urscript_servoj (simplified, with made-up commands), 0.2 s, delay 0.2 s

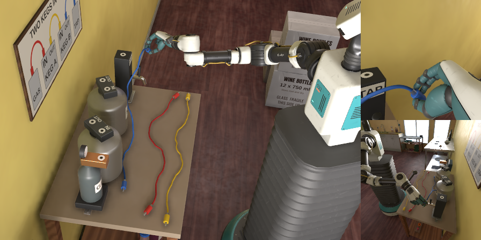R joints 6 56 81 -5 -48 101, 501 -687 999, 59 -23 -78, 18 -90 41, 14, tips 13 32 124, 24 60 126, 6 60 125, -10 43 56, -22 42 51. Torso joints 360. Base. Camera 918 954 2163, -25 -68 -69, -96 28 7
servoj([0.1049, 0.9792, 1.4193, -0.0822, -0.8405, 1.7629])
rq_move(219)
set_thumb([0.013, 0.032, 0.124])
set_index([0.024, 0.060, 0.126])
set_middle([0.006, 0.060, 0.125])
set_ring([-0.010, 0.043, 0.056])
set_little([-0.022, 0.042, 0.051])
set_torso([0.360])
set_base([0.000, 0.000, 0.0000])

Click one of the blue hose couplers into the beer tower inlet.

servoj([0.2953, 0.9107, 1.3535, -0.1095, -0.8640, 1.9163])
rq_move(254)
set_thumb([0.017, 0.050, 0.118])
set_index([0.023, 0.050, 0.122])
set_middle([0.005, 0.052, 0.121])
